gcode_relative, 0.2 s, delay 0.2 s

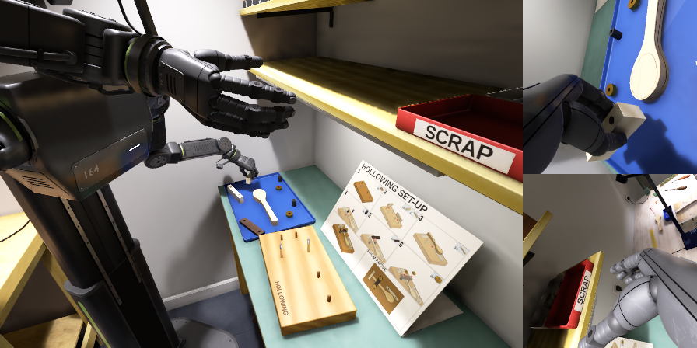R 514 -79 646, 74 65 -16, 59 -75 -30, 81, tips 13 -10 103, 18 89 104, 3 90 105, -11 90 102, -24 88 86. L 147 604 80, 0 34 -94, -100 0 0, 15, tips 13 -24 104, 20 -51 106, 5 -52 105, -8 -33 50, -18 -33 45. Base. Camera 619 -371 703, -34 80 -49, 93 35 -8

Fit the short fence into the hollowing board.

T2 G91 G1 X30.5 Y-37.5 Z4.9 A-0.7 B-0.7 C-7.3 S0.5
T2 M100 (little) -0.4 -1.1 -0.5
